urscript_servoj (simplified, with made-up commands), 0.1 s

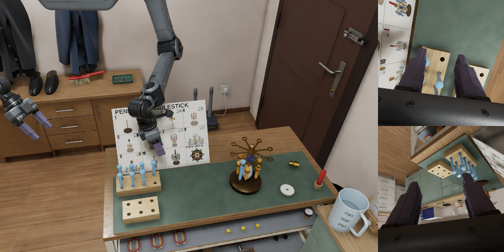R joints 12 55 -52 111 -37 -17 36, 349 -147 299, 21 57 -79, -94 34 0, 60. L joints -6 16 -12 95 -18 -92 -46, 365 296 220, -5 28 -96, 98 22 1, 42. Torso joints 772. Base. Camera 1217 373 1016, -78 3 -63, 3 100 2
right: servoj([0.2059, 0.9681, -0.9059, 1.9455, -0.6501, -0.2933, 0.6246])
right: rq_move(92)
left: servoj([-0.1084, 0.2842, -0.2173, 1.6580, -0.3125, -1.6066, -0.7945])
left: rq_move(141)
set_torso([0.772])
set_base([0.000, 0.000, 0.0000])

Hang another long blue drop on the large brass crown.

right: servoj([0.2064, 0.9673, -0.9058, 1.9452, -0.6504, -0.2933, 0.6247])
left: servoj([-0.0797, 0.2878, -0.3557, 1.6384, -0.2935, -1.6216, -0.7289])
set_base([0.000, 0.000, 0.0001])
